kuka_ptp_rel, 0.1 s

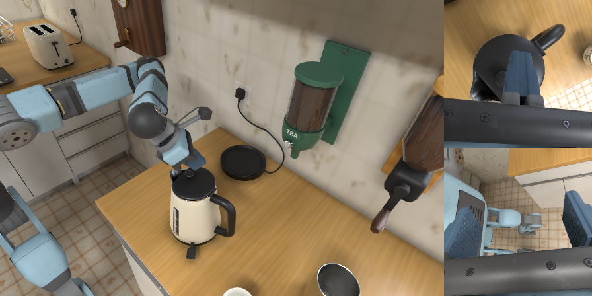R joints 77 20 -37 106 -65 82 0, 460 -22 475, -27 84 -47, 95 15 -27, 94. L joints -22 91 36 125 62 -101 -94, 455 572 275, 33 49 -81, 83 -56 0, 0. Torso joints 309. Camera 818 260 752, -50 55 -67, 72 69 4

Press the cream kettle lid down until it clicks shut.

R: PTP_REL {A1 -0.03, A2 -0.01, A3 -0.02, A4 -0.08, A5 -0.01, A6 0.02, A7 -0.07}
L: PTP_REL {A1 -0.11, A2 -1.26, A3 -0.23, A4 0.77, A5 -1.03, A6 -0.34, A7 -0.16}
